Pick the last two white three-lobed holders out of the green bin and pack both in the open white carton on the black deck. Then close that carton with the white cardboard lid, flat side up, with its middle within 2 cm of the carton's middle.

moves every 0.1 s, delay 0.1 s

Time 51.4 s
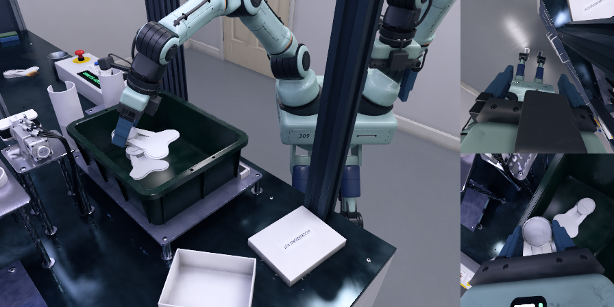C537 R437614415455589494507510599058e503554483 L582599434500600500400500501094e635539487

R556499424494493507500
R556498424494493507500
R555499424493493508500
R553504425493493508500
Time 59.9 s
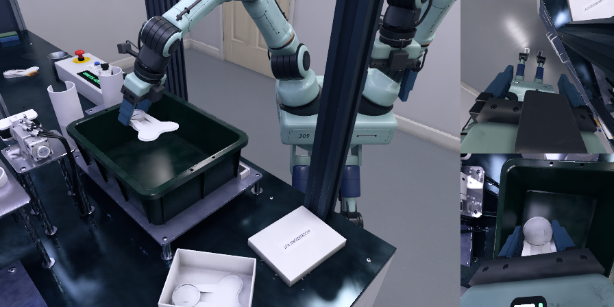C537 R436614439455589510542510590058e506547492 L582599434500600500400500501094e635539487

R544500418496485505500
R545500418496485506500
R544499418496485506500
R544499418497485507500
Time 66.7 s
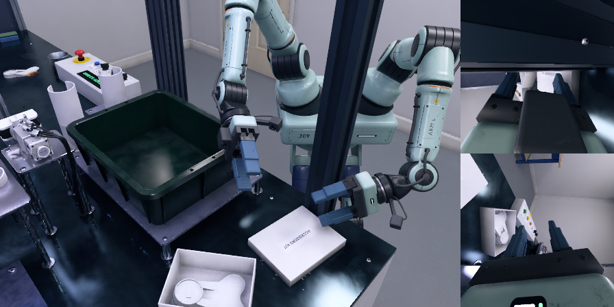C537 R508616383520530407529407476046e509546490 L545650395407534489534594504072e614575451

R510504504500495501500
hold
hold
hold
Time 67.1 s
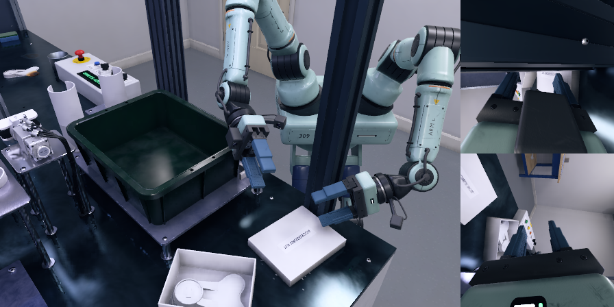C537 R512617385525530408531408478046e509546490 L545650395407534489534594504072e614575451

L500506500
L500512499
L500514500
L501512499
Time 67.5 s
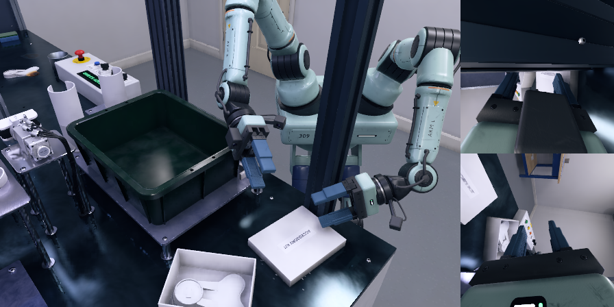C537 R512617385525530408531408478046e509546490 L545651395407534489534594504072e614576450

L504507494
L508505488
L515504480
L519504475
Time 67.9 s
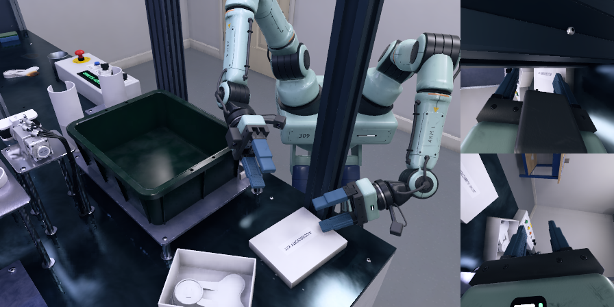C537 R512617385525530408531408478046e509546490 L546653393406533489533594504071e615579449

L522504472
L522504470
L523504470
L523504470
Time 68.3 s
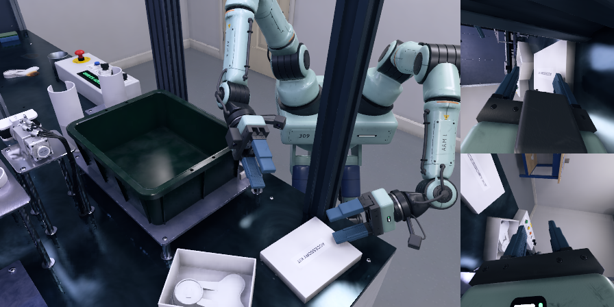C537 R512617385525531408531408478046e509546490 L553653384406533489533594504071e617584446

L523504470
L521504471
L518504476
L515503481
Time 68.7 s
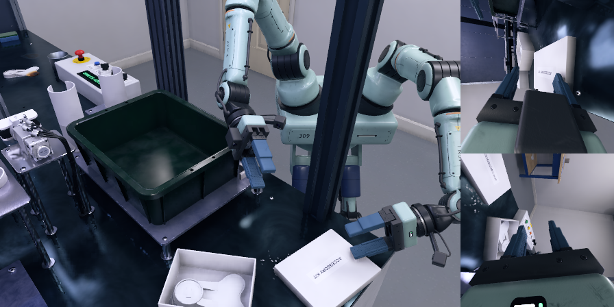C537 R512617385525531408531408478046e509546490 L560653374406533489533594504071e620593443

L516497487500498501500
L519491491499496505500
L531491491497493511500
L541495489496491515500
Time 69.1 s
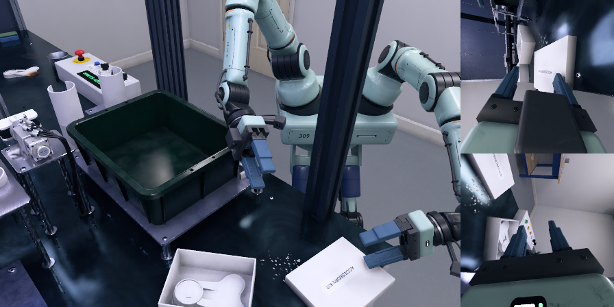C537 R512617385525531408531408478046e509546490 L567652368406530486530595504072e626598442

L545507489496490517500
L538516490496490517500
L524529494497491514500
L511536496497493511474
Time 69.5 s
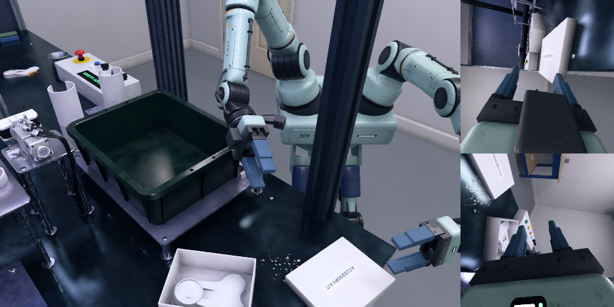C537 R512617385525531408531408478046e509546490 L581654364404510474510599502072e635607440

L503535498498495508500
L500529499499497506500
L500517499499498503500
L500508500
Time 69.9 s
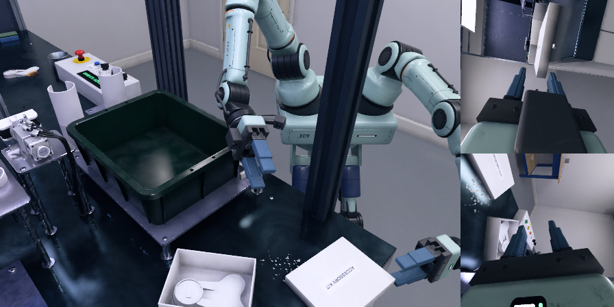C537 R512617385525531408531408478046e509546490 L583665363405501469501600500046e636618441

hold
hold
hold
hold
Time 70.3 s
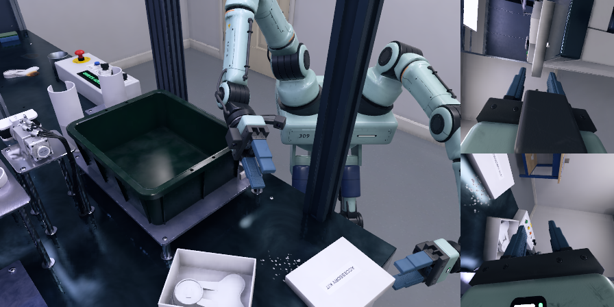C537 R512617385525531408531408478046e509546490 L583667363405500468500600500046e636620441

hold
L492500498
L484500495500501500500
L479500494500502500500
L482500495
L488500497
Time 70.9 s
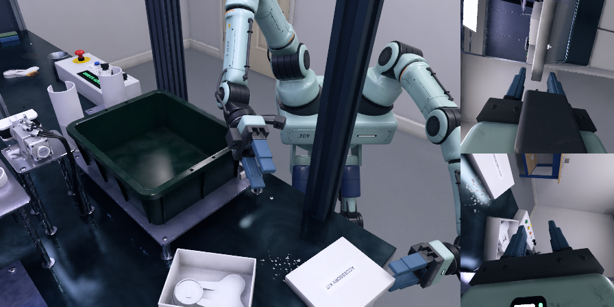C537 R512617385525531408531408478046e509546490 L578667362405500469500600500046e633624441

hold
L497500499
hold
L499500500500501500471
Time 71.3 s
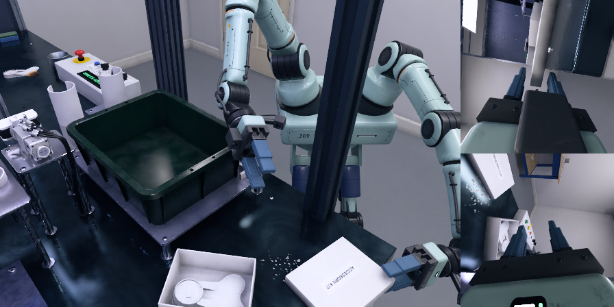C537 R512617385525531408531408478046e509546490 L575667361405500469500600500046e632625441

L500500500
hold
hold
hold
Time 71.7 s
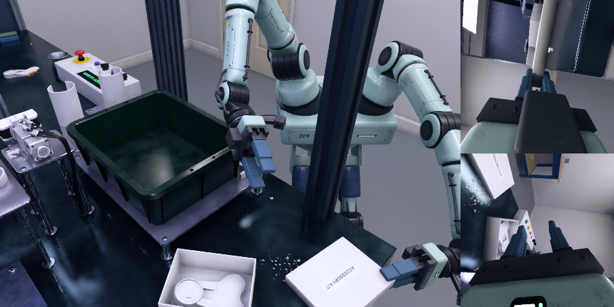C537 R512617385525531408531408478046e509546490 L575667361405500470500600500021e632626441

hold
L496485500501500501500
L490470499502500503500
L474453498504500506500
L460449497507500510500
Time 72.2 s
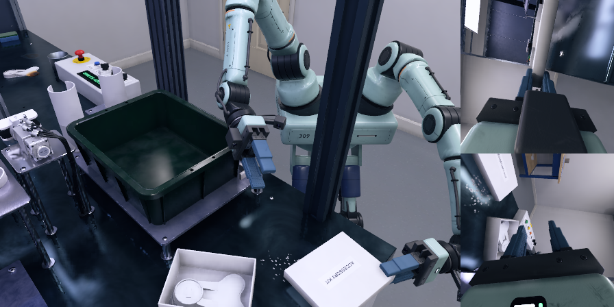C537 R512617385525531408531408478046e509546490 L573661361405498470498600501021e632621441

L447447497509500513500
L443450496510500514500
L442456496510500515500
R500500499 L445462496510500514500
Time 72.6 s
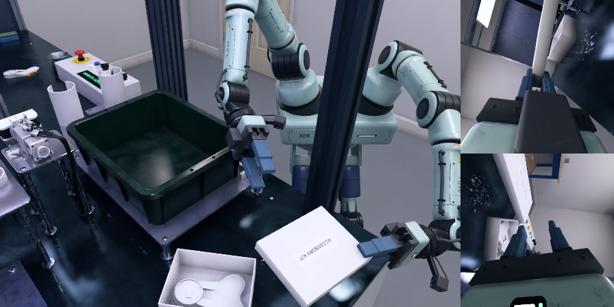C537 R512617385525531408531408478046e509546490 L555643360406487469483598512021e625611440

R502502493 L455473497509500512500
R504504487 L467481498506500509500
R504504488 L482491499
R502502493 L492496499
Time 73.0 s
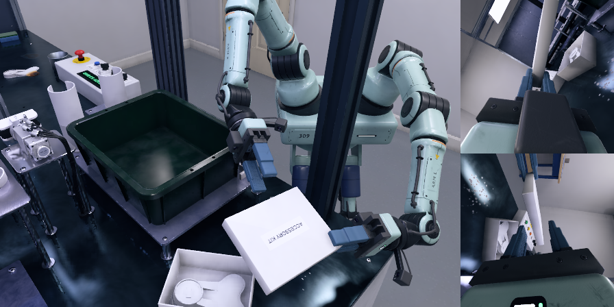C537 R513618381525531408531408478046e508548488 L539633359408477468470593522021e615613442

hold
hold
hold
R502503490
R505507482
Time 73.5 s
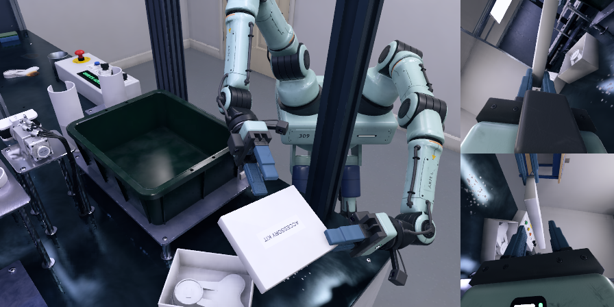C537 R513619381525531408531408478046e508548487 L539633359408477468469593522021e614613442

R507509477500501499500
R506508479
R504505486
R502502492
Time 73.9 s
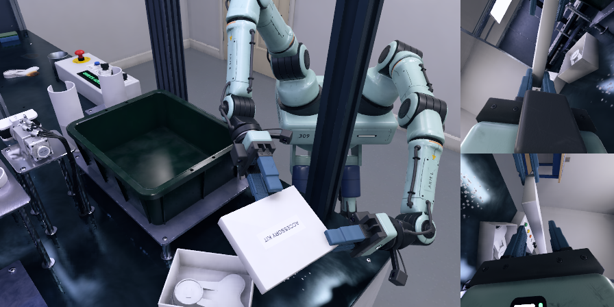C537 R515621374525530408530407478046e508551482 L539633359408477468469593522021e614613442

hold
hold
hold
R500500500500500500471
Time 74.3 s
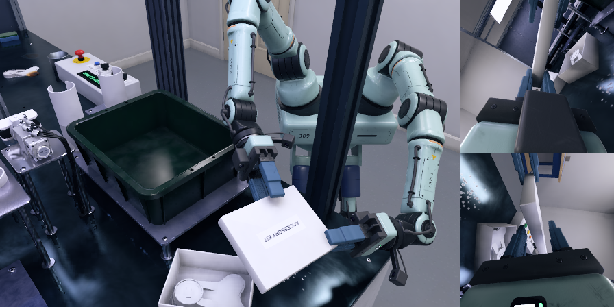C537 R515622372525530408530407478046e508552480 L539633359408477468469593522021e614613442

hold
hold
hold
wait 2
L500500501501500500525
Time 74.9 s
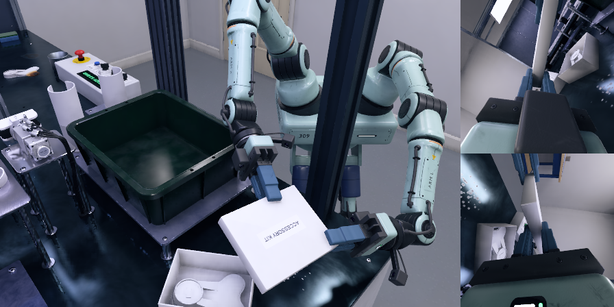C537 R515622372525530408530407477021e508552480 L539633359408477468469593522021e614613442

hold
hold
hold
L506502502
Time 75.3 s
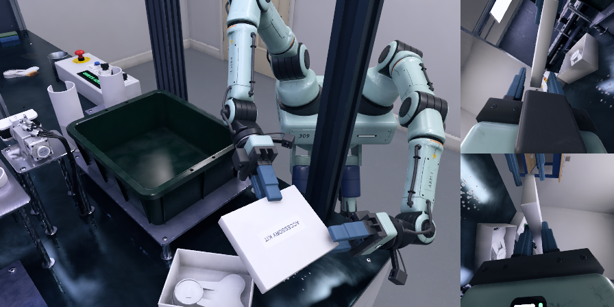C537 R516622372525530408530407478021e508552480 L539632359408477467469592522046e615613442

L517505506
R495501498500504498500 L530507511
R486502494501512495500 L540506517
R476504490502521492500 L544504523
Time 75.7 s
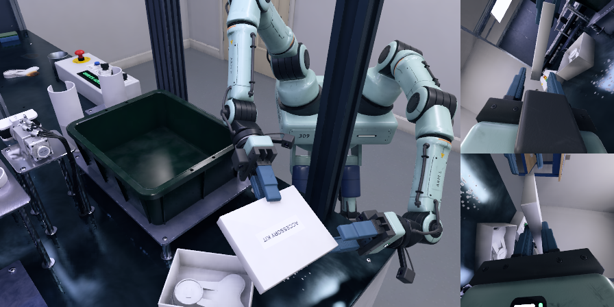C537 R515622372523530407529407477021e508552480 L546634361408477467469592522046e618609441

R469508487503528491500 L545502526499500500500
R467512485503531490500 L539501525
R467517485502532491500 L531500520
R468521485502532492500 L520500514
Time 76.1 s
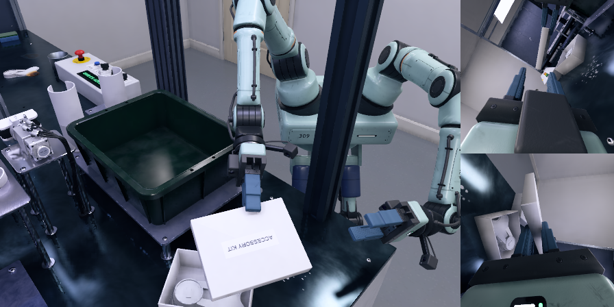C537 R503625366491532406506406467021e512554475 L562635371409477467469592522046e631596442

R468525486501533494500 L510500507
R473525488501530495500
R480522491501524497500
R488515494500516498500
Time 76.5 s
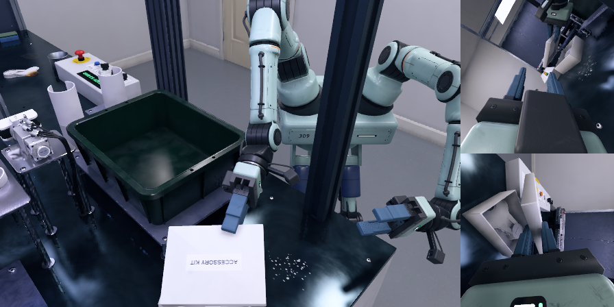C537 R494633362464535414489406467021e519558467 L564635372408477467469593522046e632595442

R494508497
hold
R499500500500501500500
hold
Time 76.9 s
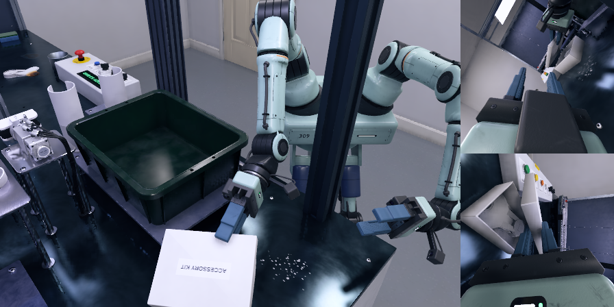C537 R491636361456535418484406468021e523562462 L564635373408477467469593522046e632595442

hold
hold
R500509502498500500500
R500518503496500501500
R502521505495500501500e501513489
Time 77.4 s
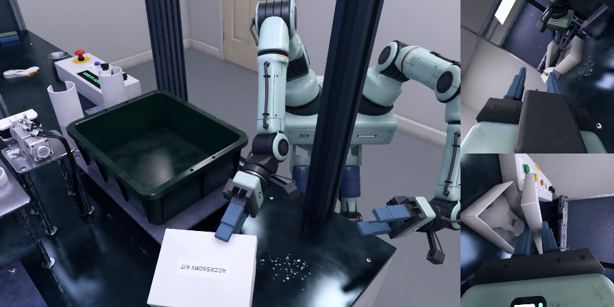C537 R492636361455535418484406469021e523562462 L564635373408477467469593522046e632595442

R504515504495500502500e503511491
R505511505496500502500
R505511505497499503500
R503512506497499505500
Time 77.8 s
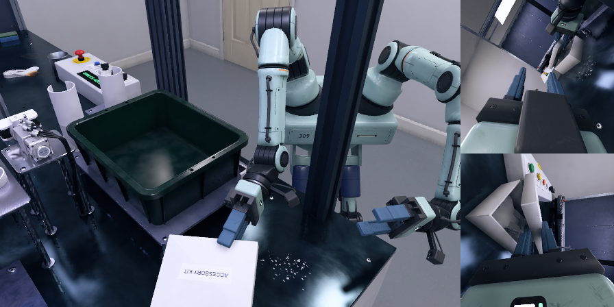C537 R493643363455529416486404474021e523567458 L564635373408477467469593522046e632595442

R502514505498498506500
R501514505498499507500
R501512504498499506500
R501506503498499504500
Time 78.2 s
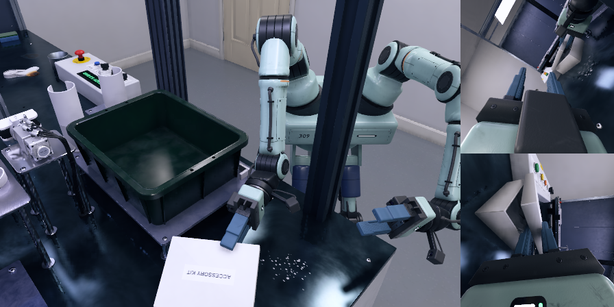C537 R493647365454524414493403477021e523570456 L564635372408477467469593522046e632595442

R500501501499499502510
R500498500500500501507
R500498500500500500500
R500499500
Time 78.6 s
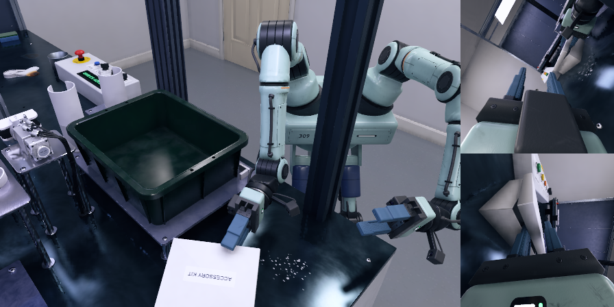C537 R494648365454521414497402478028e524572455 L564635372408477467469593522046e632595442

R500500501
R503500506
R506500511
R506500510
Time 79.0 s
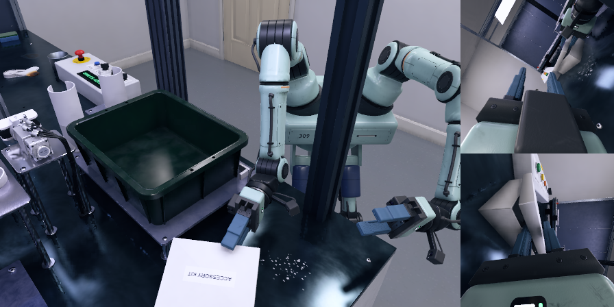C537 R494648366454521414496402478028e524571455 L564635372408477467469593522046e632595442

R503500506
hold
R500500500500500500531
R500501500
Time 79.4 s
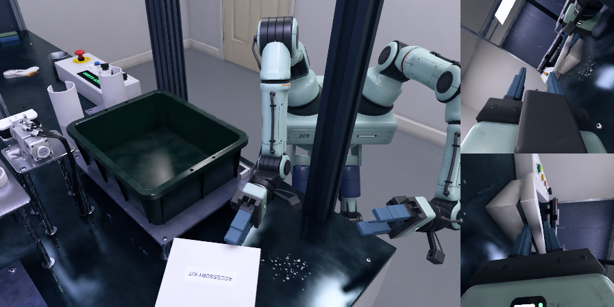C537 R495648369454521414496402478028e524570456 L564635372408477467469593522046e632595442

R500502500500500500540
R500503500500500500532
R500503500
hold
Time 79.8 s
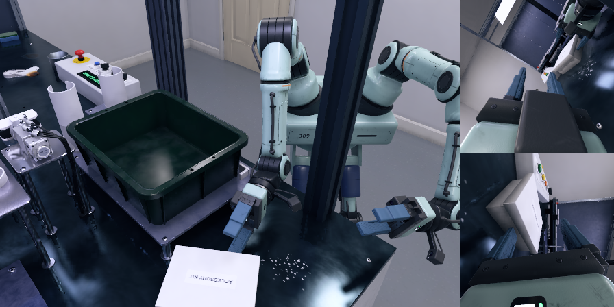C537 R495649369454521414496402478091e524571455 L564635373408477467469593522046e632595442

hold
hold
R503499505
R506495511
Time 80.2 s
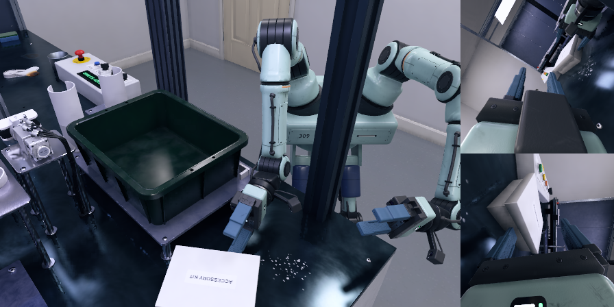C537 R495649369454521414496402478091e524571455 L564635373408477467469593522046e632595442

R508480515
R508464516
R508449517
R509445517
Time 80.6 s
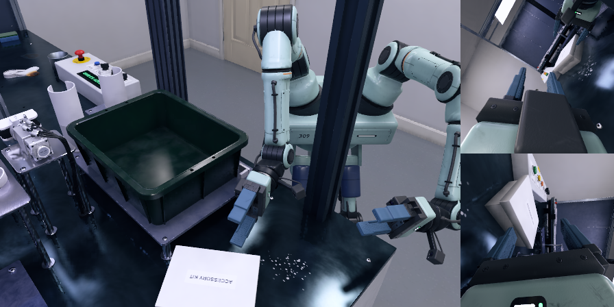C537 R498641374454521414496402478091e524565459 L564635372408477467469593522046e632595442

R508452515
R506465511
R503481506
hold
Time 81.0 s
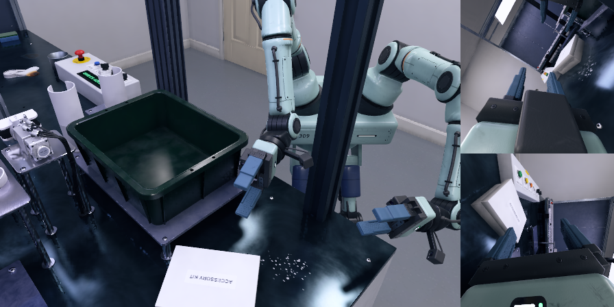C537 R501625379454521414496402478091e523551473 L564635373408477467469593522046e632595442

R501498501
hold
hold
hold
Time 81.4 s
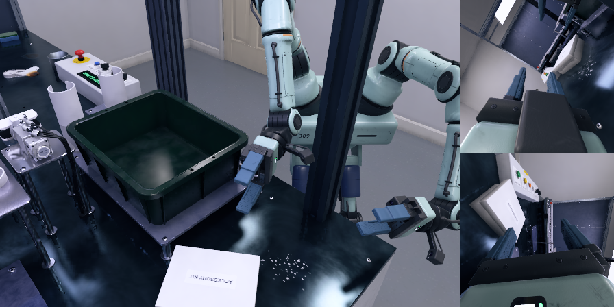C537 R501624379454521414496403478091e523551473 L564635373408477467469593522046e632595442

hold
hold
hold
hold
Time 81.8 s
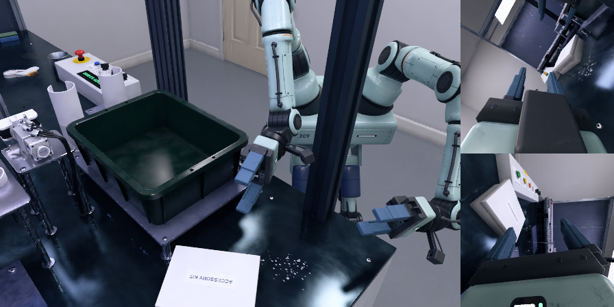C537 R501624379454521414496402478091e523551473 L564635373408477467469593522046e632595442

hold
hold
hold
hold
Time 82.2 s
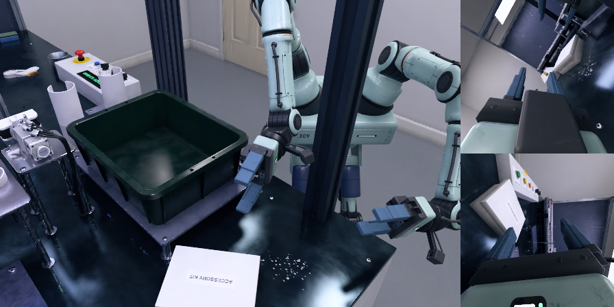C537 R501624379454521414496402478091e523551473 L564635373408477467469593522046e632595442

done
